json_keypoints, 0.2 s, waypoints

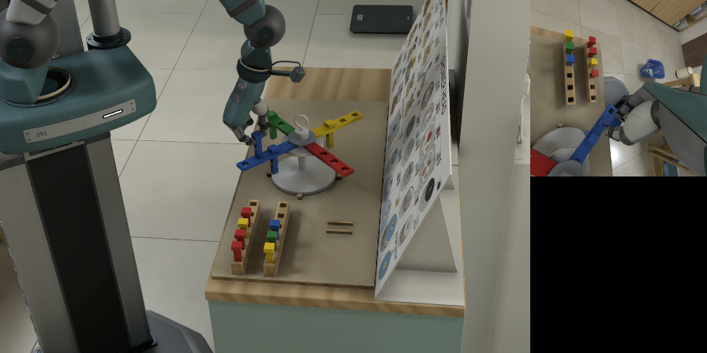R 212 363 166, -19 37 -91, 6 -92 -39, 5, tips 16 32 124, 16 60 126, 7 45 63. Base. Camera 1473 -173 1061, -74 32 -59, 44 90 -6
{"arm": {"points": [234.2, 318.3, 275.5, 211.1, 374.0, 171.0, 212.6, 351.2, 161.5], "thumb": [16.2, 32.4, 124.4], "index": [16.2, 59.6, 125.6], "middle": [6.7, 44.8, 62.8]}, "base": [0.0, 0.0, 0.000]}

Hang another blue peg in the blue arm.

{"arm": {"points": [233.2, 319.2, 265.0, 210.1, 372.5, 159.6, 211.4, 354.1, 151.9], "thumb": [17.3, 42.0, 121.9], "index": [17.5, 50.5, 122.6], "middle": [6.7, 44.8, 62.7]}}
